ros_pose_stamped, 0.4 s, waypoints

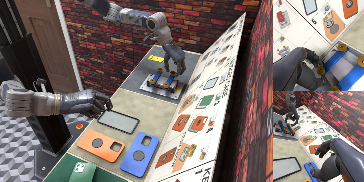R 436 -139 143, 39 35 -85, 63 57 53, 37, tips 15 20 125, 24 73 125, 6 73 125, -10 40 66, -21 39 59. L 559 264 68, 0 -1 -100, -97 26 0, 35, tips 16 -22 124, 24 -71 126, 6 -72 125, -10 -40 66, -22 -39 60. Base. Camera 755 -508 635, -34 67 -66, 90 42 -3
right_pose: {position: {x: 0.4362, y: -0.1391, z: 0.1428}, orientation: {x: 0.393, y: 0.878, z: 0.250, w: 0.112}}
right_gripper: {position: 0.0374}
right_thumb: {thumb_x: 0.0152, thumb_y: 0.0202, thumb_z: 0.1247}
right_index: {index_x: 0.0237, index_y: 0.0727, index_z: 0.1252}
right_middle: {middle_x: 0.0060, middle_y: 0.0726, middle_z: 0.1252}
right_ring: {ring_x: -0.0097, ring_y: 0.0401, ring_z: 0.0664}
right_little: {little_x: -0.0210, little_y: 0.0387, little_z: 0.0594}
left_pose: {position: {x: 0.5590, y: 0.2645, z: 0.0676}, orientation: {x: 0.609, y: -0.793, z: 0.002, w: 0.003}}
left_gripper: {position: 0.0346}
left_thumb: {thumb_x: 0.0155, thumb_y: -0.0220, thumb_z: 0.1242}
left_index: {index_x: 0.0239, index_y: -0.0714, index_z: 0.1255}
left_middle: {middle_x: 0.0058, middle_y: -0.0719, middle_z: 0.1250}
left_ring: {ring_x: -0.0099, ring_y: -0.0398, ring_z: 0.0659}
left_little: {little_x: -0.0216, little_y: -0.0387, little_z: 0.0596}
base: {forward: 0.0000, left: 0.0000, turn_left: 0.000}

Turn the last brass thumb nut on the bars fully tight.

right_pose: {position: {x: 0.4364, y: -0.1392, z: 0.1427}, orientation: {x: 0.397, y: 0.877, z: 0.248, w: 0.112}}
right_gripper: {position: 0.0371}
right_thumb: {thumb_x: 0.0144, thumb_y: 0.0200, thumb_z: 0.1247}
right_ring: {ring_x: -0.0098, ring_y: 0.0409, ring_z: 0.0660}
right_little: {little_x: -0.0207, little_y: 0.0388, little_z: 0.0594}
left_pose: {position: {x: 0.5598, y: 0.2644, z: 0.0675}, orientation: {x: 0.718, y: -0.696, z: 0.001, w: 0.001}}
left_gripper: {position: 0.0345}
left_thumb: {thumb_x: 0.0154, thumb_y: -0.0222, thumb_z: 0.1242}
left_index: {index_x: 0.0239, index_y: -0.0713, index_z: 0.1256}
left_middle: {middle_x: 0.0058, middle_y: -0.0721, middle_z: 0.1255}
left_ring: {ring_x: -0.0099, ring_y: -0.0398, ring_z: 0.0652}
left_little: {little_x: -0.0210, little_y: -0.0388, little_z: 0.0591}
base: {forward: -0.0002, left: 0.0003, turn_left: 0.000}
